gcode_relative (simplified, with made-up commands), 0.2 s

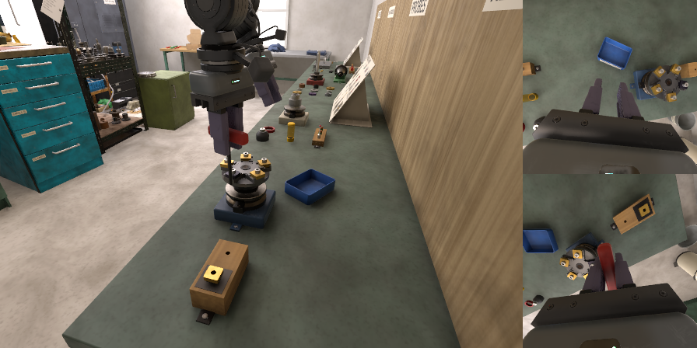R 352 -23 235, 2 1 -100, -36 -93 -1, 21. L 350 295 234, 47 -15 -87, -31 -95 0, 30. Base. Camera 526 -423 424, -24 84 -50, 96 28 1

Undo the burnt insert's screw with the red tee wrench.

T1 G91 G1 X-4.5 Y21.7 Z-1.0 A0.0 B0.5 C-7.1 S0.4
